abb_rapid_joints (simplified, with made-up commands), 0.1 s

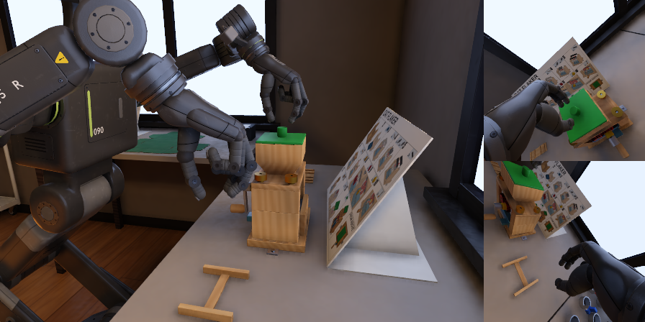R joints 70 65 -39 105 85 -82 1, 495 -318 223, 0 0 -100, 84 54 0, 27, tips 15 26 125, 24 68 126, 6 68 125, -10 40 66, -21 39 60. L joints 118 20 -93 95 75 -82 72, 538 12 274, 1 1 -100, -100 6 -1, 32, tips 15 -23 125, 24 -70 125, 6 -70 125, -10 -40 65, -21 -39 59. Torso joints 229. Base. Camera 640 -703 377, -26 93 -28, 97 26 -2
T_ROB_R: MoveAbsJ [69.9,65.1,-38.8,104.6,85.1,-81.7,1.0], v10, fine, tool0;
T_ROB_R: g_MoveTo 26.9;
T_ROB_R: Set_thumb [14.7,25.9,124.7];
T_ROB_R: Set_index [23.6,67.7,125.7];
T_ROB_R: Set_middle [5.9,68.1,124.9];
T_ROB_R: Set_ring [-9.7,40.3,66.2];
T_ROB_R: Set_little [-21.0,38.9,59.5];
T_ROB_L: MoveAbsJ [118.0,20.4,-92.5,94.5,75.1,-81.7,72.3], v10, fine, tool0;
T_ROB_L: g_MoveTo 31.8;
T_ROB_L: Set_thumb [14.8,-23.4,124.7];
T_ROB_L: Set_index [24.1,-70.1,125.3];
T_ROB_L: Set_middle [6.1,-70.3,124.9];
T_ROB_L: Set_ring [-9.8,-40.2,65.1];
T_ROB_L: Set_little [-21.1,-38.6,58.7];
Set_torso [228.9];
Set_base [0.0,0.0,0.0];

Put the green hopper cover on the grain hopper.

T_ROB_R: MoveAbsJ [70.0,65.0,-38.9,104.7,85.0,-81.8,1.1], v10, fine, tool0;
T_ROB_R: g_MoveTo 27.1;
T_ROB_R: Set_thumb [14.8,25.8,124.8];
T_ROB_R: Set_index [23.6,67.6,125.7];
T_ROB_R: Set_middle [5.9,68.0,125.0];
T_ROB_R: Set_ring [-9.8,40.4,65.7];
T_ROB_R: Set_little [-20.8,38.9,59.5];
T_ROB_L: MoveAbsJ [119.0,28.5,-91.8,98.6,77.8,-78.7,63.5], v400, fine, tool0;
T_ROB_L: g_MoveTo 32.1;
T_ROB_L: Set_thumb [14.9,-24.0,124.7];
T_ROB_L: Set_index [24.0,-70.0,125.3];
T_ROB_L: Set_ring [-9.8,-40.3,65.3];
T_ROB_L: Set_little [-20.9,-38.6,59.3];
Set_base [-0.2,0.1,0.0];
